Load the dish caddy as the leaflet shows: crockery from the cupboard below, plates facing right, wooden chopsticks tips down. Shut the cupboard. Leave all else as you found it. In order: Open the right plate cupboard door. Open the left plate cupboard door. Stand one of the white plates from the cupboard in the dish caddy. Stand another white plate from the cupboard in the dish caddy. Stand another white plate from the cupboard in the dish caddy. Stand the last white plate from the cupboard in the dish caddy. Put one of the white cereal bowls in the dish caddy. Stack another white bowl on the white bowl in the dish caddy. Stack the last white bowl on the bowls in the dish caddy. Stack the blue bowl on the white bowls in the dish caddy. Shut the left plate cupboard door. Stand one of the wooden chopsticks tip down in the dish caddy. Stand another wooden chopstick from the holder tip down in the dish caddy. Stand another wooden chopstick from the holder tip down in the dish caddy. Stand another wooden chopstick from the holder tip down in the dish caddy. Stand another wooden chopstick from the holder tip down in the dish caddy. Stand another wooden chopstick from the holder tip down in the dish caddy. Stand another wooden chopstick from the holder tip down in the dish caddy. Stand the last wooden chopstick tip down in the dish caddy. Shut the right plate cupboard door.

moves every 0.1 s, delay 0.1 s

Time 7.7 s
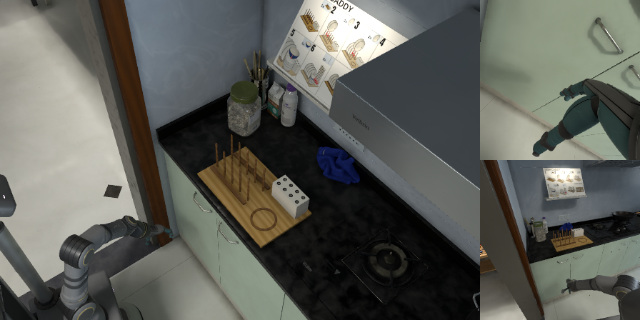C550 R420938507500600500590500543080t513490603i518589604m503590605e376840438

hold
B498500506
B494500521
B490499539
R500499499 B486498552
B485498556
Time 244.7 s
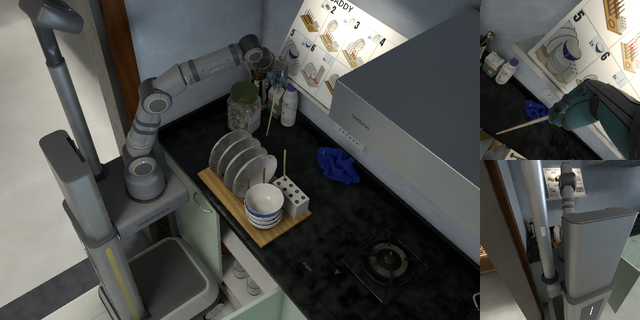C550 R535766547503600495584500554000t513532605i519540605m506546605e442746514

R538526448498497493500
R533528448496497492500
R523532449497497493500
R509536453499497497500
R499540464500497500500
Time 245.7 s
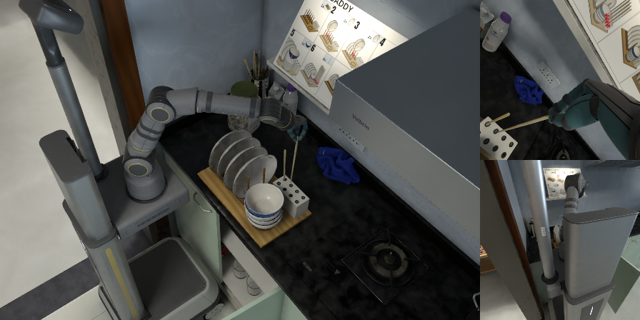C550 R550793516512599493580494559000t513532605i519540605m506546605e447747507

hold
hold
hold
hold
R501499501
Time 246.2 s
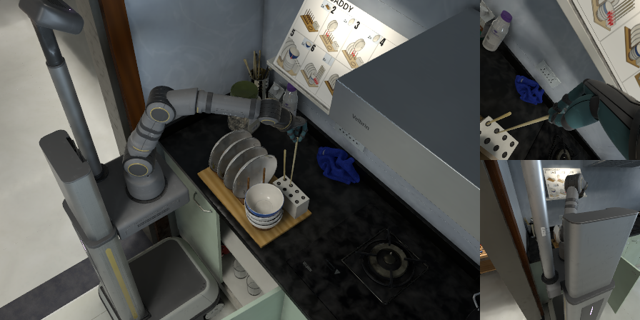C550 R550793516512599493580494559000t513532605i519540605m506546605e447747507

R501499501501500500500
hold
hold
hold
R502502501
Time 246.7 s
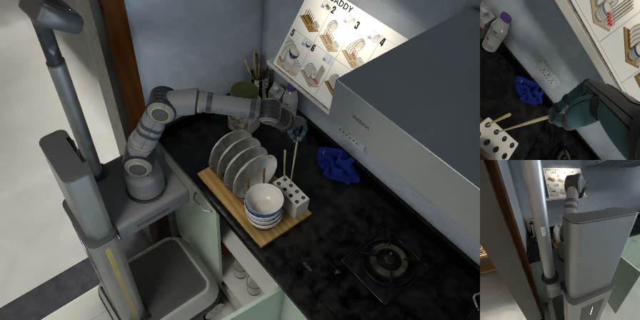C550 R550793516512599494580494559000t513532605i519540605m506546605e447747507

R503504501
R503506501
R502507501
R501510500
R500513500
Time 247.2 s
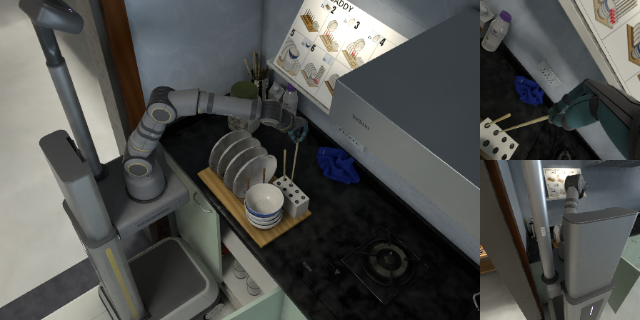C550 R551794516512599494580494559000t513532605i519540605m506546605e448748507

hold
R500506500
hold
hold
hold
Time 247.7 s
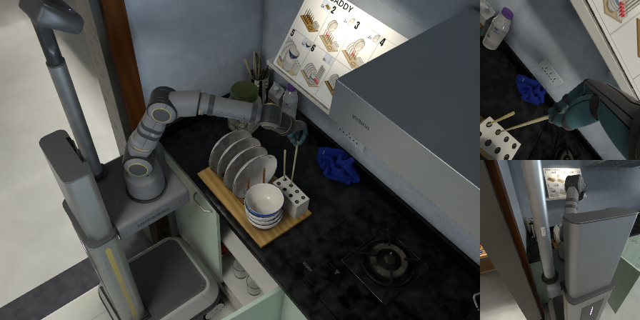C550 R551798516512599494580494559000t513532605i519540605m506546605e448748507

R500513500
R500527500
R499538500
R499540501
R499535501
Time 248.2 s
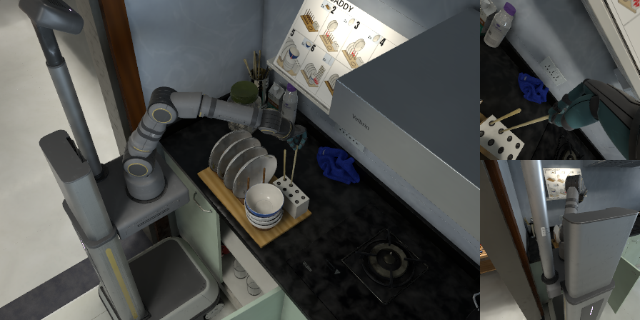C550 R551805516512599494580494559000t513532605i519540605m506546605e449748507

R500527500i501504501
R500516500t500501500i500501500
R500508500t500499500m500501500
Rt500498500i500502501m500502500
Rt500498500i500504501m500503500
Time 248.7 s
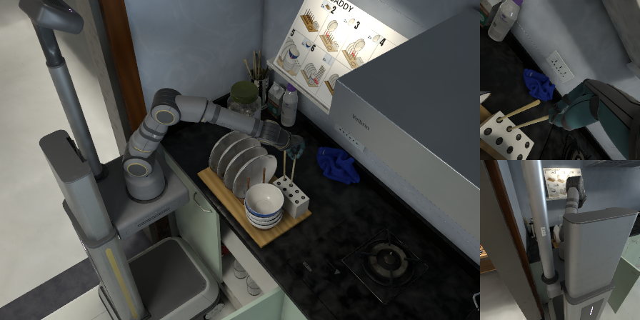C550 R550816516512599494580494559000t513531605i519539604m506546605e451749506

Rt500497500i500506502m500503500
Rt500495500i500507500m500505500
Rt500497500i501511501
Ri501509500
hold
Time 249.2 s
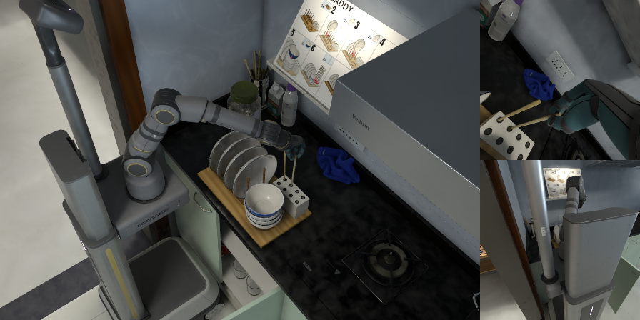C550 R550816516512599494580494559009t512527605i519546605m506552605e451749506

hold
hold
R500497501
R499485505501501500500
R498472513502502499500
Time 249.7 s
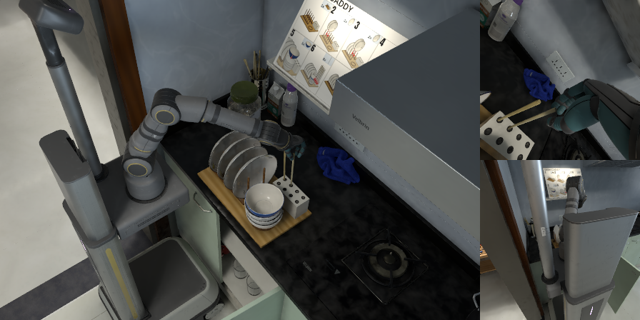C550 R550816516512599494580494559013t512526605i520552606m506553605e451749506

R494468531505504498500
R490473549508506497500
R486483562511508497500
R484492567512509497500
R483499569513508497500
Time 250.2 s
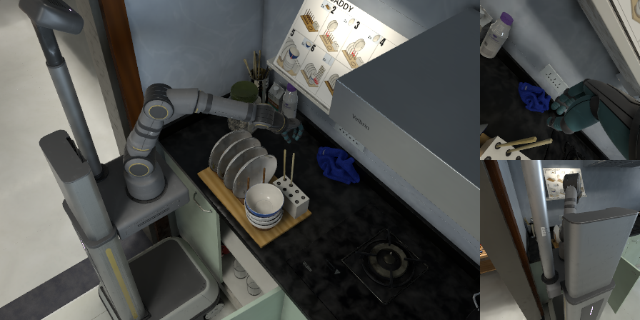C550 R548805530515599501584487553013t512526605i520552606m506553605e444746509

R484504569514507497500
R485508569515506497500
R485510568516505497500
R485511568516505498500
R485510568516505498500
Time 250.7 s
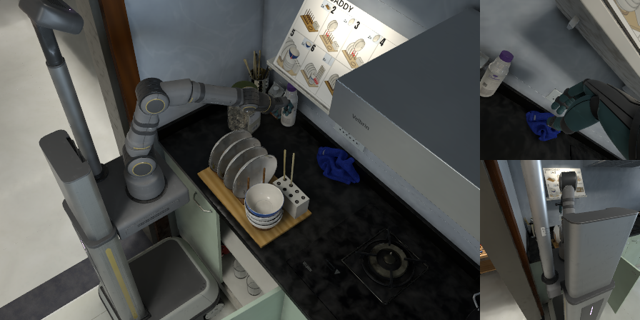C550 R541807560520596519588474540013t512526605i520552606m506553605e440745513

R485510569517504499500
R484509568517504500500
R483507568518503502500
R481505568518502503500
R479503567519500504500
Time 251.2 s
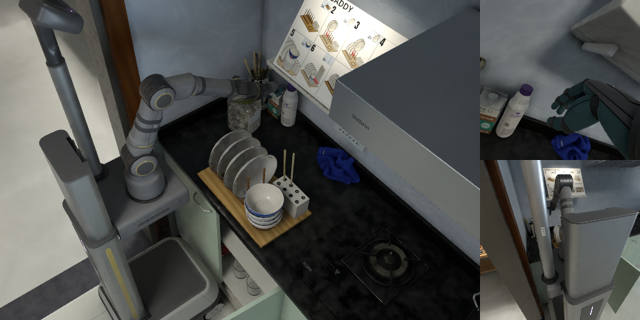C550 R535811586522590538590466528013t512526605i520552606m506553605e443747520

R477501566519498505500
R475499565520496506500
R473497564520495507500
R471496561521493508500
R469496558521492508500
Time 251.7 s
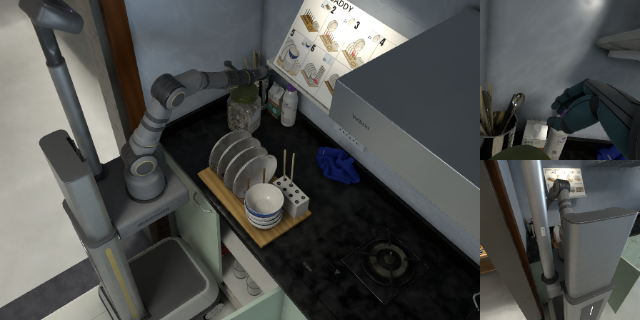C550 R525812615516578561592466520013t512526605i520552606m506553605e451752525

R468497552521490509500
R469497545520490509500e535527498
R478498530515492507500
hold
hold
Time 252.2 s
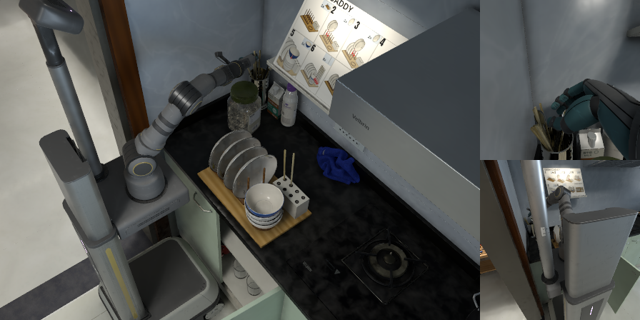C550 R510810639497556582593472523013t512526605i520552606m506553605e463761527

hold
hold
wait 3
R500499498
hold
hold
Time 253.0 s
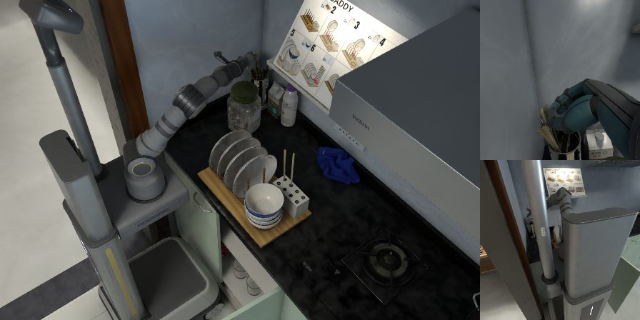C550 R509810641495554584593473524013t512526605i520552606m506553605e465762526

hold
R501500500
hold
R501502501500499501500
R504512506501495503500
R507523511503490505500
R508530515504488505500
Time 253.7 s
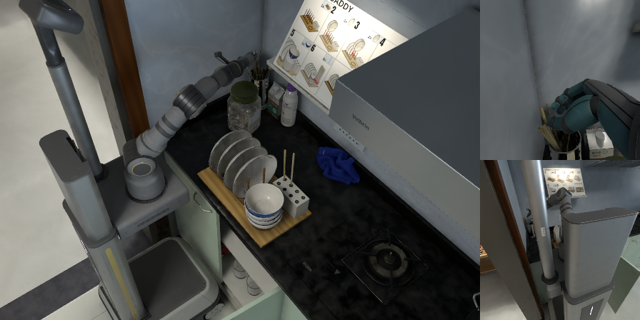C550 R509811641493554584593473525013t512526605i520552606m506553605e466763526

R507529516503490504500
R504523514502494502500
R501517512
R499510507
hold
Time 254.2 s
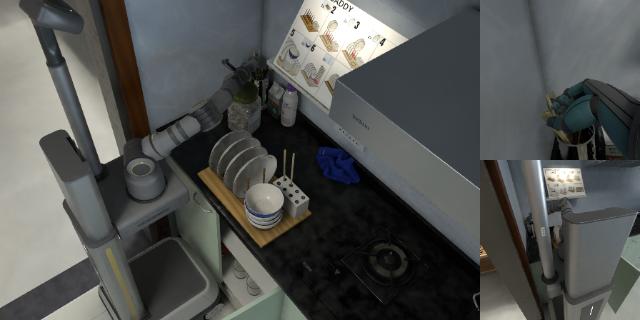C550 R511822647480550584591477535013t512526605i520552606m506553605e477779527

R500501500
Rt500504500i500496500m500497500
Rt500506500i500494500m500495500
Rt500506500i500494500m500495500
Rt500506500i500493500m500495500
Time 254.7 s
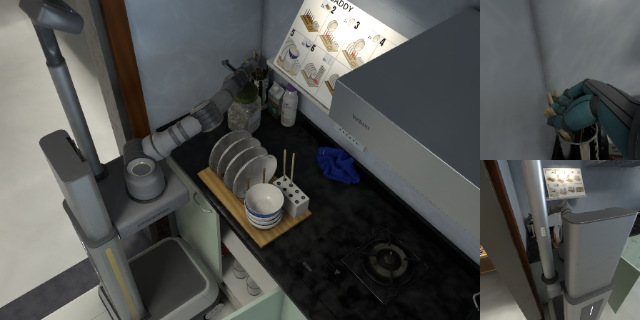C550 R511823648480550584591477535008t512529605i520549606m506550605e477780528

R500497500t500503500m500495500
R497488501t500503499i500497499m500499499
R494476502t501507497i499497498m499498498
R491461503501502501500
R491450503503503503500t501506498
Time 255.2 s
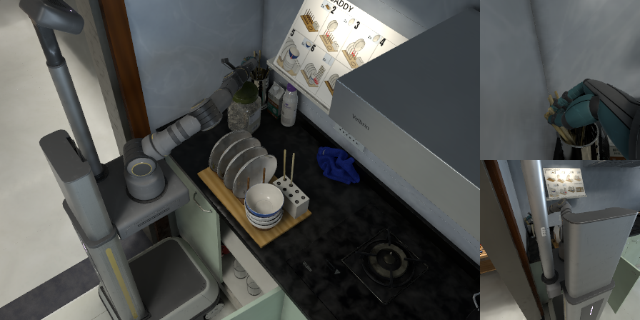C550 R511821648480550584591477535002t512531605i520545606m506547606e475777528

R492443502504505504500
R494440501504506505500
R496438500504507505500
R498438499505507506500
R500439493505507506500
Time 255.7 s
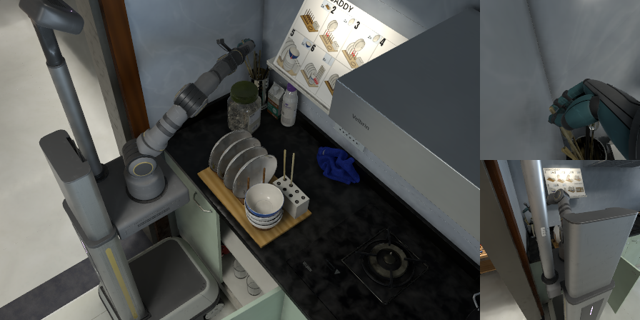C550 R507797650483545587594481528002t512532605i520545605m505547605e463763530

R500440487504506505500
R497443478504506505500
R492445471504506504500
R489448466503506505500
R488452466503506505500
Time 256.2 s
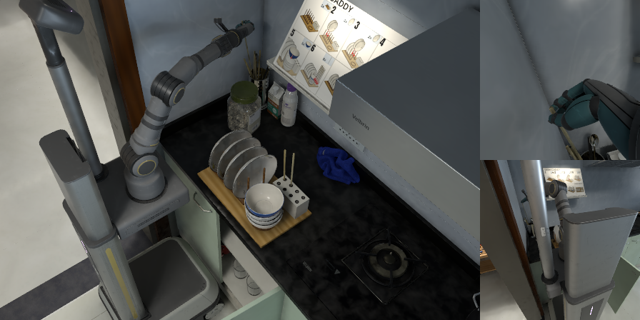C550 R506772644488539591597487519002t512532605i520545605m505547605e447751529

R492466475
R497482486
hold
R502499499
hold
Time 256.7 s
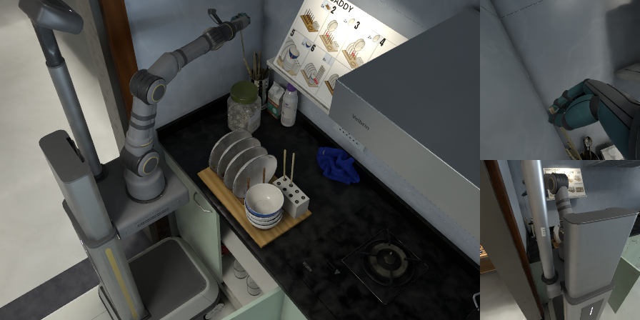C550 R503759635491535593599491513002t512532605i520545605m505547605e435746524

hold
R508499477496500502500
R514499454492500504500
R519498435490500506500
R519498429490500506500
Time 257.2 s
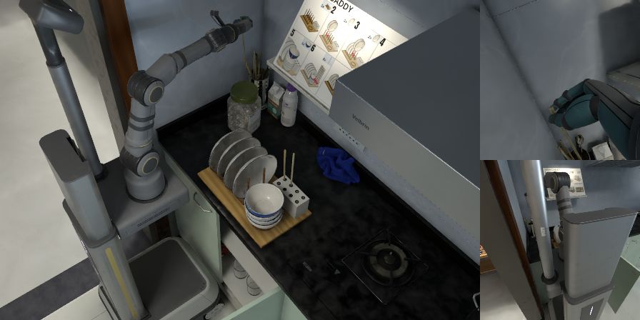C550 R506759627490540591599494513002t512532605i520545605m505547605e434745521

R518499429491500506500
R519500430492500505500
R521502430494500504500
R524504431495500504500
R527506432497501503500
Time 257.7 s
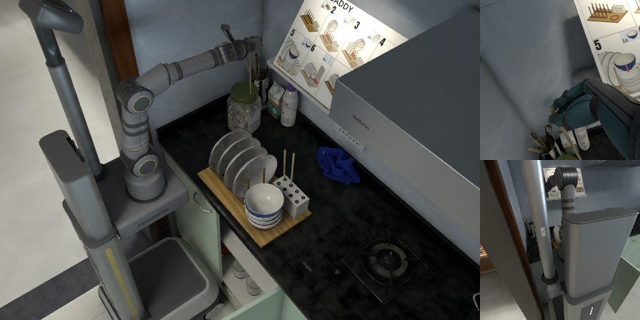C550 R512759600487549586599502513002t512532605i520545605m505547605e427742511

R529507433498502503500
R531509434499503502500
R533510436499503502500
R536512438500503500500
R538514439500504500500
